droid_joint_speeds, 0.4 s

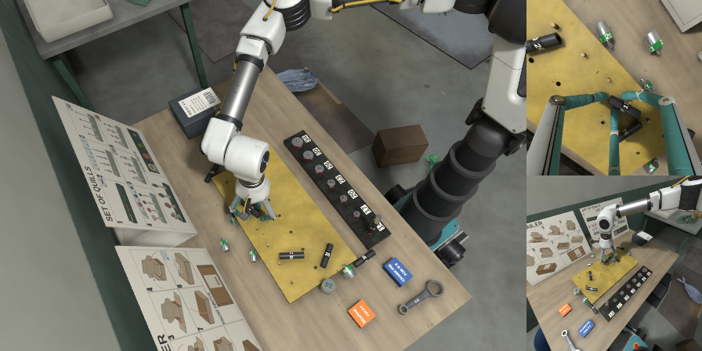R joints 81 43 -103 76 -92 70 -69, 579 -233 28, 0 0 -100, 23 -97 0, 29, tips 0 -21 199, 18 10 199, -18 11 200. Torso joints 432. Base. Camera 765 130 946, -25 -43 -87, -82 57 -4

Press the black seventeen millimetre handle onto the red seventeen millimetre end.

[0.00, 0.00, 0.00, 0.00, 0.00, 0.00, 0.00, 0.90, 0.000, 0.013, 0.000, -0.010, -0.006, 0.000, 0.018, -0.010, 0.000, 0.000, 0.000, 0.000, 0.000]
